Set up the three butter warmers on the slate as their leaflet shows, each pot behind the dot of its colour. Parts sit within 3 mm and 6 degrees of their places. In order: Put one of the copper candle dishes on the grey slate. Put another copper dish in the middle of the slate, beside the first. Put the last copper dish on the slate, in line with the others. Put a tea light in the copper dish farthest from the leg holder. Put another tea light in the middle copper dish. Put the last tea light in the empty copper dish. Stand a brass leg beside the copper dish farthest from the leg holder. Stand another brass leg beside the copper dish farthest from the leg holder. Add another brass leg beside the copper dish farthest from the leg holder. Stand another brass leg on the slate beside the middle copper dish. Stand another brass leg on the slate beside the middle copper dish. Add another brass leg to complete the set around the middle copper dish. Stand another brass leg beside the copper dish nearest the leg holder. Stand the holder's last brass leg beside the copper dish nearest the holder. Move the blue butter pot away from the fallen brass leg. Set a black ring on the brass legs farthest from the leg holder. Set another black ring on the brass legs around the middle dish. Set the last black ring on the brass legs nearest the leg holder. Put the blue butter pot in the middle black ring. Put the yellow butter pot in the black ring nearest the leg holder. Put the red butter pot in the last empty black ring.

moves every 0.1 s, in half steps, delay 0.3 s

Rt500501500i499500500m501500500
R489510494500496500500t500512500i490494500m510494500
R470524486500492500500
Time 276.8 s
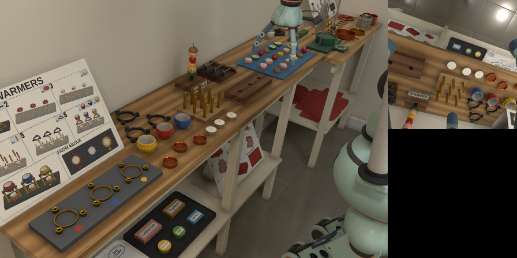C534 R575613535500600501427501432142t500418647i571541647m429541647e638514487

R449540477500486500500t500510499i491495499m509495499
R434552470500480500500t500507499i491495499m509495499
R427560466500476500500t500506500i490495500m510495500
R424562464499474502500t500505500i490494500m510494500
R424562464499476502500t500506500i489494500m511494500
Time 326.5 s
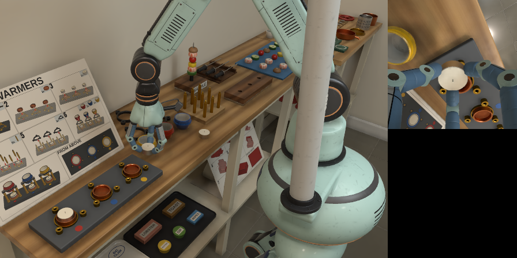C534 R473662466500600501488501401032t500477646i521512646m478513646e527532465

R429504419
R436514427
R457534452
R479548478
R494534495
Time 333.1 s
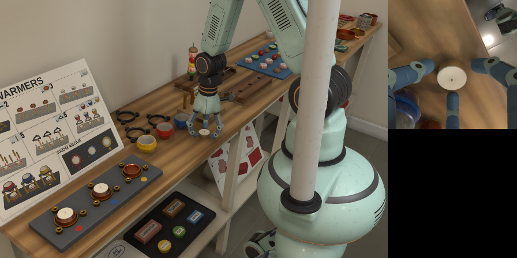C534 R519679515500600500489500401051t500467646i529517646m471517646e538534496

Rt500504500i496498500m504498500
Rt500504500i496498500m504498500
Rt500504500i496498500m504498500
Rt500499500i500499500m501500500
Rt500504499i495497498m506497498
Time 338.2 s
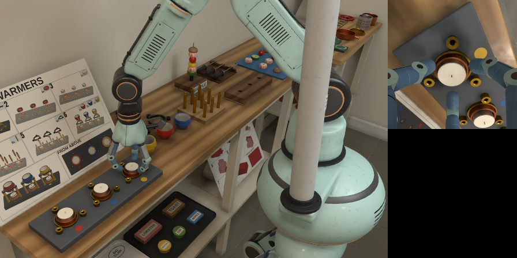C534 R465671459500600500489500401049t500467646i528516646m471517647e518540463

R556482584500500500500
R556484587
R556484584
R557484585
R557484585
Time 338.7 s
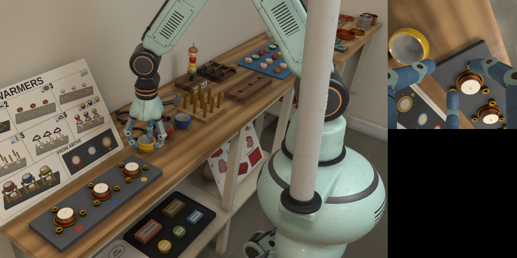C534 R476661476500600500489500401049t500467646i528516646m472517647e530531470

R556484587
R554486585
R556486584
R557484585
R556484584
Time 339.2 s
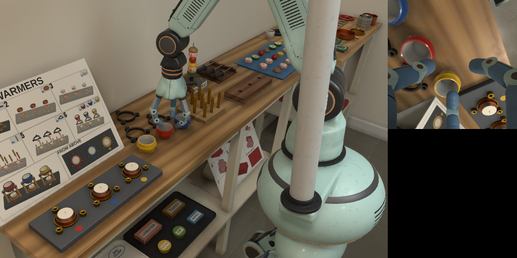C534 R492656499499600499489499401049t500467646i528516646m472517647e541526478

R554484585
R556484587
R554490585
R551502580
R540520561500500500500
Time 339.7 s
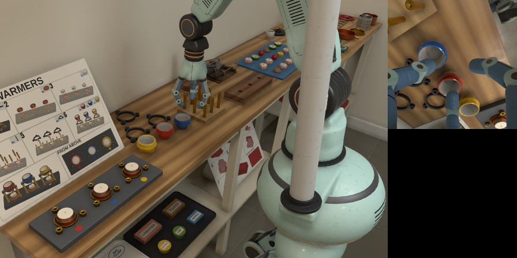C534 R508652521500600500489499401049t500467646i528516646m472517647e549524484

R521538535
R507538513
hold
hold
hold
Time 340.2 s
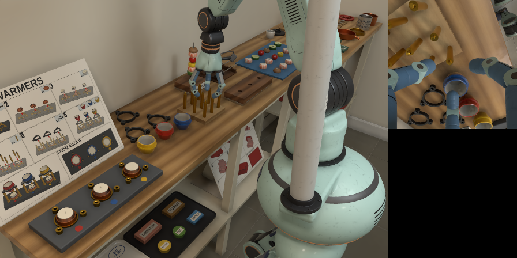C534 R520655539499600499489499401049t500467646i528516646m472517647e551526493

R500500500t500511500i490495500m510494500
Rt500503499i496498499m504497498
Rt500503500i497499500m503498500
Rt500504500i496498500m504497500
Rt500504501i497498501m503498501
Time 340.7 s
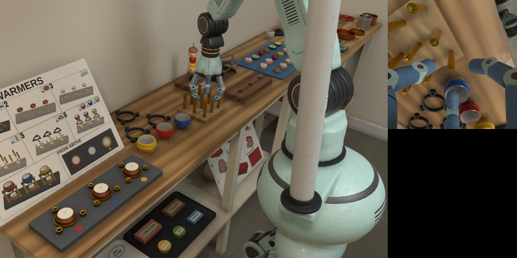C534 R520657539500600500489500401045t500470647i526515647m474516647e550527495

Rt500504500i496498500m504498500
Rt500503499i496498498m505497498
Rt500508497i491495496m510494496
R500510500t500502499i498498499m503499499
R500526503t500504499i495497498m505497498
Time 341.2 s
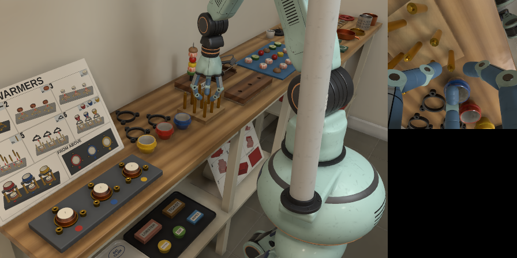C534 R520657539500600500489500401031t500477647i520512647m480511647e550527495

R500536503t500497502i504502502m495503502
R500538500
R500530500
R500514500i502501501
Rt500499500
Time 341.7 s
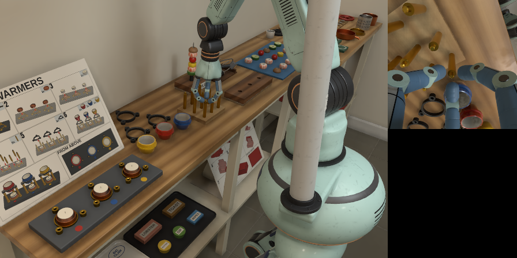C534 R520662540500600499489499401018t500482645i514508644m486508644e548530497

hold
hold
Rt500506500i491495500m508495500
Rt500502500i498499500m501499500
Rt500506498i494497497m506496497
Rt500505500i496498500m504498500
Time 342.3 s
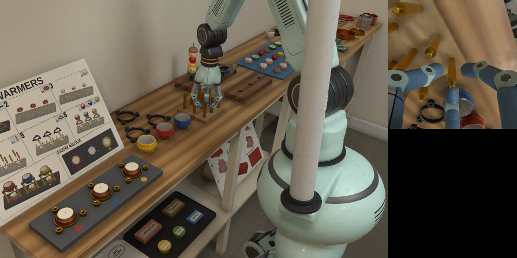C534 R520666540500600500489500401027t500478647i518510646m482511646e547532499

Rt500504501i497499501m503499501
Rt500503501i498499502m502499502
Rt500502499i498498499m502499499
Rt500506497i492495496m508495496
Rt500510495i488493492m512493492
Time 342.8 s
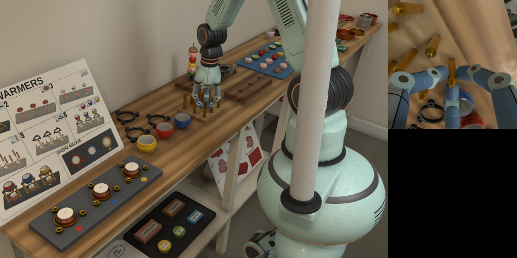C534 R520666540500600500489500401012t500486647i512507646m488507646e547532499

Rt500510495i488493492m512493492
R500496500m512493493
R500486500
R500472497
R498458493
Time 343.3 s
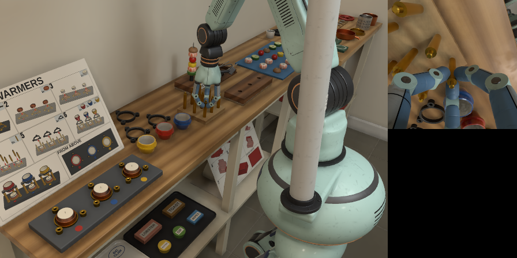C534 R520666540500600500489500401007t500488646i510505646m490506645e547532499

R489456473
R477464440
R466478415
R460488403
R457494401
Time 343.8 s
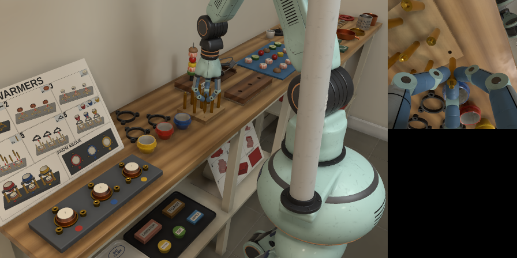C534 R519658537500600500489500401007t500488646i509505645m490506646e550527494

R456498402
R453498402500500500500
R451498401
R450496403
R449496404i489494494m511493493
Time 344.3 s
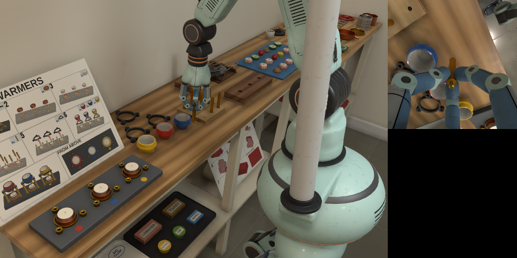C534 R508655512500600500489500401007t500488646i509505645m490506646e549523481

R445498406
R444498408
R441498408
R440498410
R437498410
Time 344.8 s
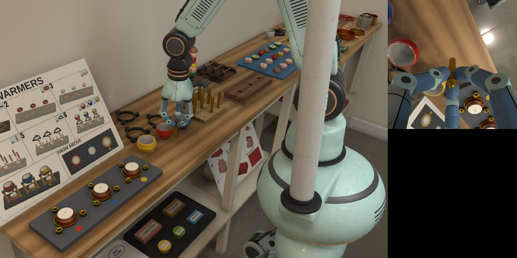C534 R493654486500600501489501401007t500488646i510505646m490506646e544523472

R437498413
R435498411
R434498413
R434498413
R433498414
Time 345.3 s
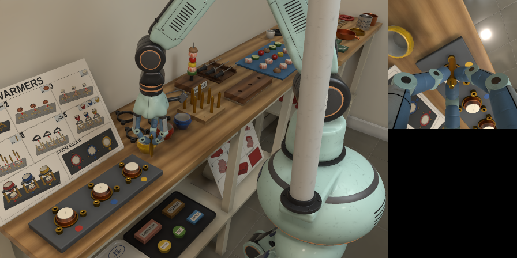C534 R477653462500600501489501401007t500488646i510506646m490506645e535526464

R433498414
R436498414
R436498414
R436496414
R434496413
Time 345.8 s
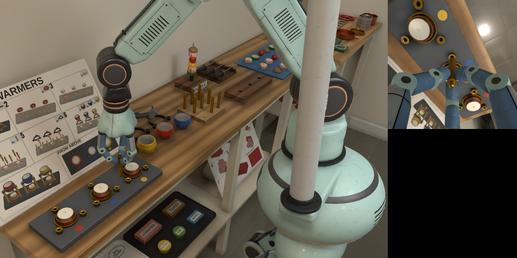C534 R458652439500600501489501401007t500488646i510506646m490506645e523535453

R434498416
R438504418
R441512421
R454526439
R474544466
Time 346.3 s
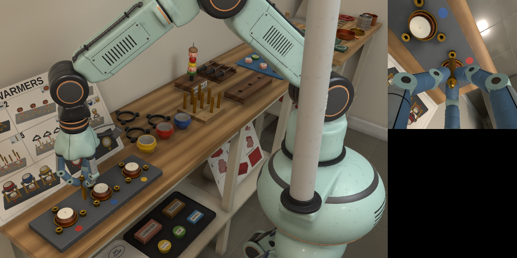C534 R440651416500600501489500401007t500488646i510506646m490506645e512548441

R490540487
R497520497
hold
hold
hold
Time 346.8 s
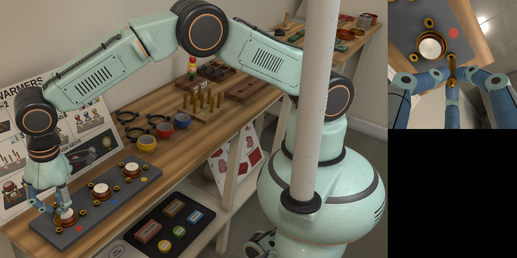C534 R430659403500600500489500401007t500488646i509506646m490506645e504563432

R499506502
R497512503
R497516503
R499514502
R500510500
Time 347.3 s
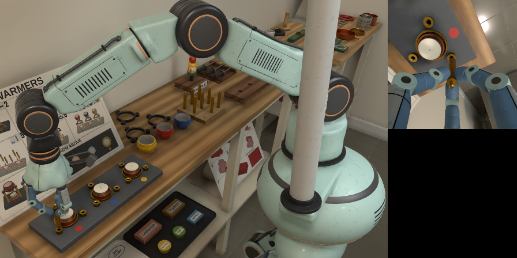C534 R429660403499600500489500401007t500488646i509506646m490506645e503563433

hold
hold
Rt500507496i492495495m508495495
Rt500503499i497498499m503498499
Rt500499500i501501500m499500500
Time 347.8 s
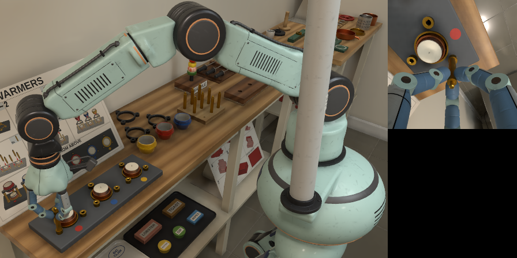C534 R429663403499600500489500401007t500488646i509506646m490506645e503564432

Rt500497500i503502500m497501500
Rt500495500i504502500m496502500
Rt500492500i507504500m493504500
hold
Ri504502501
R500498500i502501501m499501501
R500484500
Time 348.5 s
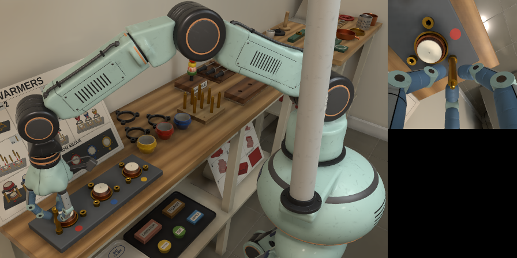C534 R429663403499600500489500401021t500481646i515509646m484509646e503564432

R500466503
R507448513
R516442531
R532460559
R546480586
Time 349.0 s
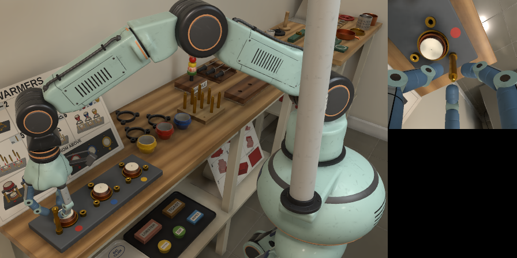C534 R429658404499600500489500401026t500478646i518511647m482510647e503563433

R553492600
R553496600
R553498597
R553498600
R553498600
